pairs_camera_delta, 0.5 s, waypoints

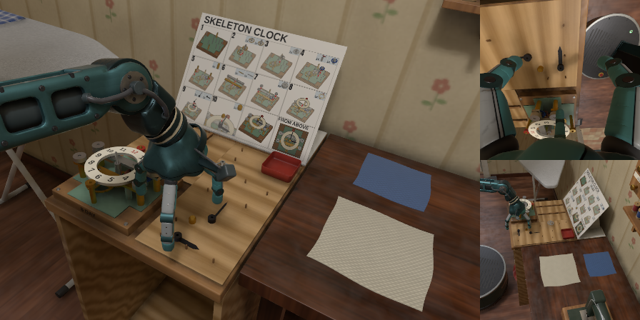R -106 81 602, -9 81 59, -88 21 -43, 135, tips 0 -74 153, 64 37 153, -69 40 151. Base. Camera 1263, 9 -81 -58

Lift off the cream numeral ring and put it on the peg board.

position x=-60 y=-78 z=+17 rotation rx=-0.2 ry=-1.6 rz=-0.9 grip=-4 index index_x=+0 index_y=+0 index_z=+0 middle middle_x=+4 middle_y=-3 middle_z=+2 | base forward=+0 left=+0 turn_left=+0.0
